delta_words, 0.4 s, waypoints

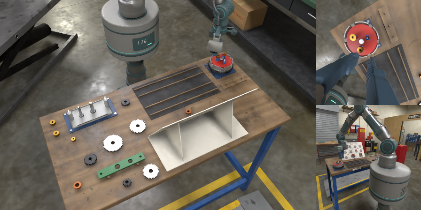R 282 955 1145, -2 100 0, -30 -1 -95, 27. Base. Camera 1084, -1 77 64, 100 1 0

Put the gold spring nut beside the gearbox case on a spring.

R left 116 down 12 near 78 ccw 6 tipleft 8
